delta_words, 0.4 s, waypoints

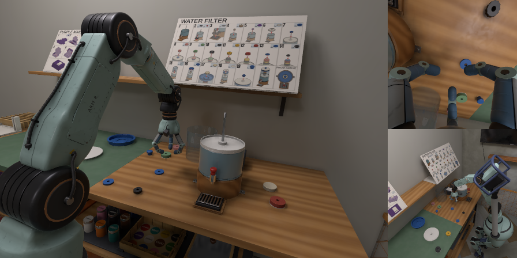R -88 362 827, 1 100 -1, -86 2 52, 49, tips 0 -33 133, 28 16 133, -28 16 133. Base. Camera 484, 2 29 96, 100 -5 0

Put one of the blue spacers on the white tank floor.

R left 51 down 86 away 32 cw 1 tipleft 1 open 1t500500500i500500500m499500500 B500500500
